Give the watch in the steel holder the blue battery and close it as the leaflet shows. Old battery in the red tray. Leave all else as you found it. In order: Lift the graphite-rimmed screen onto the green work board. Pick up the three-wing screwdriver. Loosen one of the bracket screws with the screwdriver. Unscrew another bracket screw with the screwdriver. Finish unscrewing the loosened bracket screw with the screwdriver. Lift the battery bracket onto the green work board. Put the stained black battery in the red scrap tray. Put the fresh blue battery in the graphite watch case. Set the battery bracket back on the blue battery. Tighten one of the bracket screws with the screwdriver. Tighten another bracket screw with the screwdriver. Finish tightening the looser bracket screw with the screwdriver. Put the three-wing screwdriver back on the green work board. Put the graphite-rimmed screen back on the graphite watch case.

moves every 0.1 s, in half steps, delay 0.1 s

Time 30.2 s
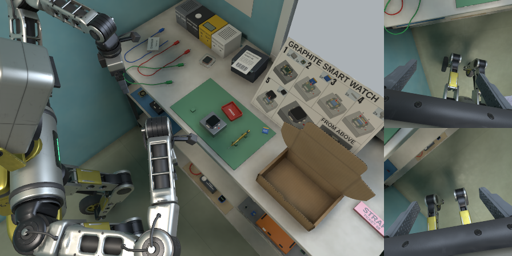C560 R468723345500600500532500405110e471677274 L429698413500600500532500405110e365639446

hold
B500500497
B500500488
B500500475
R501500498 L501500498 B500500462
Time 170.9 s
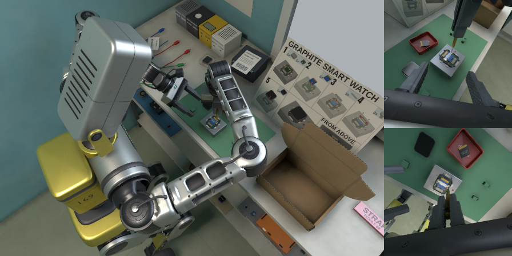C560 R510731398500600500599500484008e526676328 L491735407573561471463500407070e395684465

R501504498500610500500
R502504496500610500500
R501502498500610500500
R499502497500610500500
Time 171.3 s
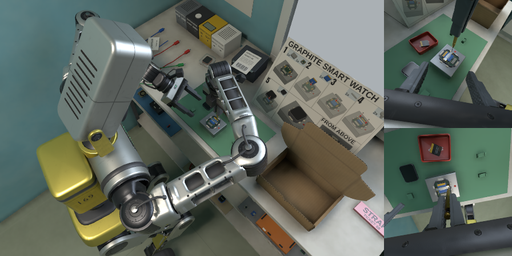C560 R510731398500600500558500418008e526673327 L491735407573561471463500407070e395684465

R499502497500610500500
R499502497500610500500
R501502498499610502500e497484496
R499502497500608500500
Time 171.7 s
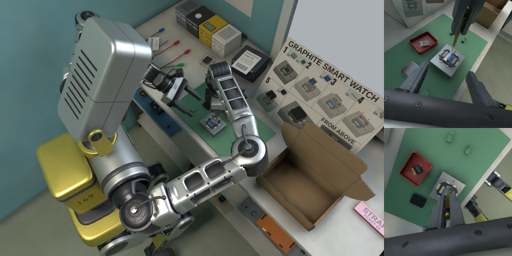C560 R510731397500600500481500402008e526672327 L491735407573561471463500407070e395684465

R499502497500608500500
R498502499500608500500
R496502498500610500500
R496502498500610500500
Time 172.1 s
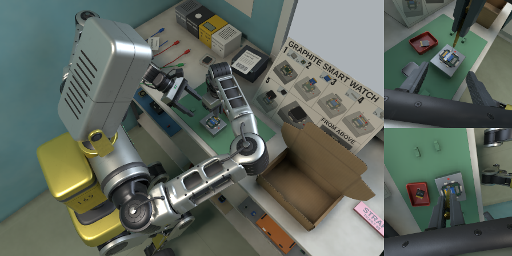C560 R510731397500600500416500445008e525669326 L491735407573561471463500407070e395684465

R496502498500608500500
R497502501500608500500
R496502503498608499500e490480506
R497502501500608500500
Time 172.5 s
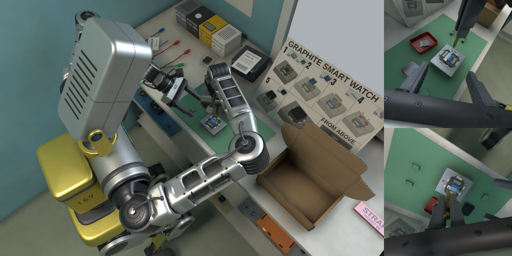C560 R509731396500600500403500522008e524666326 L491735407573561471463500407070e395684465

R497502501500610500500
R496502503500610500500
R497502505498608499500
R498502504500608500500
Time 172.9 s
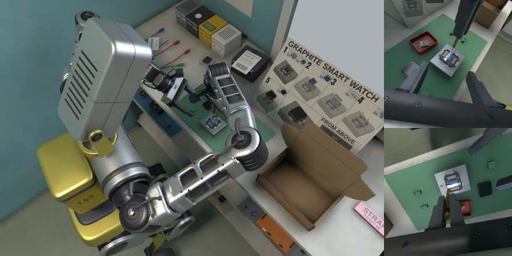C560 R509731397500600500449500586008e523662327 L491735407573561471463500407070e394684465

R500502504500608500500e488478505
R501502503500608500500
R501502503500608500500
R501502503500610500500
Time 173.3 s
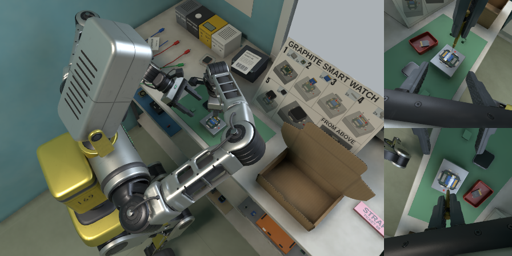C560 R509731398500600500525500597008e520658329 L491735407574561471463500407070e395684465

R502502501500602500500
R502498501500564500500
R500494500500516500500
R500494500500460500500
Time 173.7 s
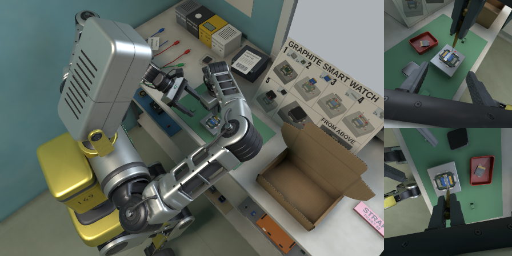C560 R509731398500600500580500560008e518654330 L491735407573561471463500407070e395684465

R498496499500416500500
R499498497500394500500
R499500497500392500500
R499500497500392500500
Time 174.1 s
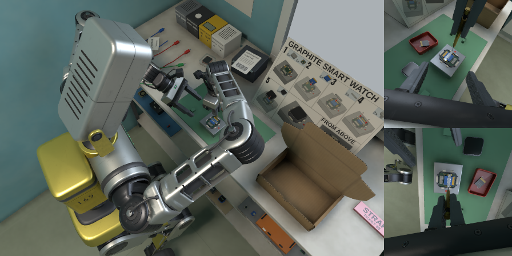C560 R509730398500600500542500591008e520657329 L491735407573561471463500407070e395684465

R499500497500392500500
R502500496500392500500e507512495
R502500496500392500500
R502500496500390500500
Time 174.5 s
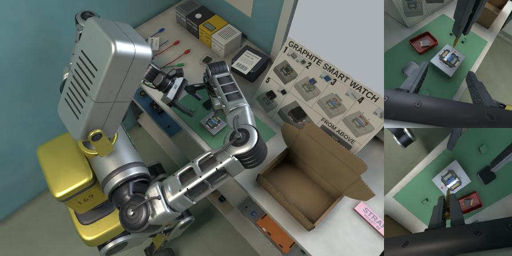C560 R509730397500600500464500593008e522661328 L491735407573561471463500407070e395684465

R503500499500390500500
R503500499500392500500
R503500499500392500500
R503500499500392500500
